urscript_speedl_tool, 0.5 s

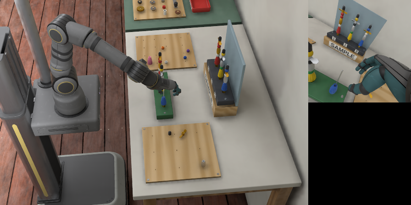R 23 1143 1087, 0 95 30, 100 1 -3, 38, tips 12 14 105, 20 64 106, 5 65 106. Base. Camera 1286, -2 74 67, 100 3 0

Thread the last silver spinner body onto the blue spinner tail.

speedl(in_tool([-0.195, 0.111, 0.010, -0.12, -0.21, 0.59]), a=5)
rq_move(136)
set_thumb([0.000, 0.000, 0.000])
set_index([0.000, 0.000, 0.000])
set_middle([0.000, -0.002, 0.000])
set_base([0.000, 0.000, 0.000])
